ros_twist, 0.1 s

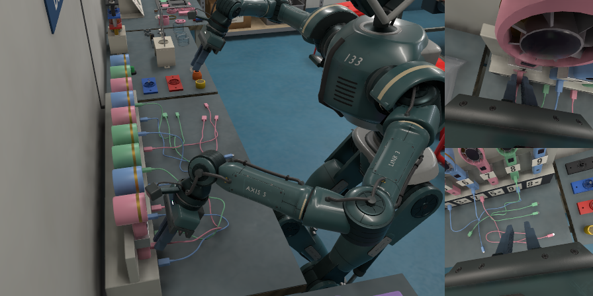R 436 -349 220, 52 0 -86, 0 -100 0, 23. L 622 271 103, 52 0 -85, 0 -100 0, 11. Base. Camera 626 926 791, -17 -80 -57, -98 22 -1

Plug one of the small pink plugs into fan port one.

right_twist: {linear: {x: 0.000, y: 0.000, z: 0.000}, angular: {x: 0.00, y: 0.00, z: 0.00}}
right_gripper: {position: 0.023}
left_twist: {linear: {x: 0.000, y: 0.000, z: 0.000}, angular: {x: 0.00, y: 0.00, z: 0.00}}
left_gripper: {position: 0.023}
cmd_vel: {linear: {x: 0.000, y: 0.000}, angular: {z: 0.00}}
